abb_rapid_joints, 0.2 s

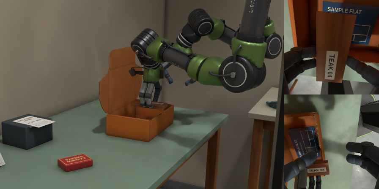R joints -39 -29 141 -31 -87 -130, 286 -126 172, -2 1 -100, -96 28 2, 48, tips 0 -33 129, 12 31 131, -12 32 131. L joints -33 0 105 38 -91 112, 379 -51 107, 0 0 -100, -28 -96 0, 46, tips 0 31 132, 12 -31 133, -12 -31 133. Torso joints 711. Base. Camera 266 1306 455, 11 -97 -22, -99 -11 3
T_ROB_R: MoveAbsJ [-38.6,-29.5,140.8,-30.7,-86.7,-130.2], vmax, fine, tool0;
T_ROB_R: g_MoveTo 47.6;
T_ROB_R: Set_thumb [0.0,-33.0,129.3];
T_ROB_R: Set_index [11.5,31.4,130.7];
T_ROB_R: Set_middle [-11.5,31.9,130.5];
T_ROB_L: MoveAbsJ [-32.7,-0.2,105.3,38.1,-91.3,111.9], vmax, fine, tool0;
T_ROB_L: g_MoveTo 45.5;
T_ROB_L: Set_thumb [0.0,31.4,132.0];
T_ROB_L: Set_index [11.5,-31.2,132.8];
T_ROB_L: Set_middle [-11.5,-31.3,133.2];
Set_torso [710.6];
Set_base [0.0,0.0,0.0];

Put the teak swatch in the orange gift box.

T_ROB_R: MoveAbsJ [-38.4,-29.5,140.8,-30.7,-86.7,-130.3], vmax, fine, tool0;
T_ROB_R: g_MoveTo 47.7;
T_ROB_R: Set_thumb [0.0,-33.0,129.2];
T_ROB_R: Set_index [11.5,31.7,130.4];
T_ROB_R: Set_middle [-11.5,32.0,130.4];
T_ROB_L: MoveAbsJ [-31.5,3.5,99.5,38.4,-90.4,109.8], vmax, fine, tool0;
T_ROB_L: g_MoveTo 30.6;
T_ROB_L: Set_thumb [0.0,24.8,129.9];
T_ROB_L: Set_index [11.5,-26.1,131.1];
T_ROB_L: Set_middle [-11.5,-26.7,132.0];
Set_base [0.0,0.1,0.0];
